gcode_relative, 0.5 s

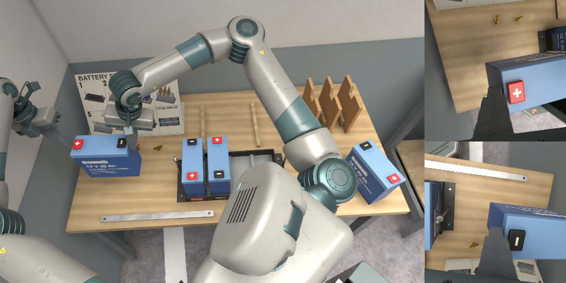R 590 21 314, 15 17 -97, 65 72 23, 0. L 728 173 317, -16 -18 -97, -65 -72 24, 0. Base. Camera 23 132 1072, 44 -33 -84, -67 -74 -6

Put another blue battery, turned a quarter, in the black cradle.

T1 G91 G1 X-0.9 Y0.5 Z39.0
T2 G91 G1 X-0.5 Y0.5 Z40.2
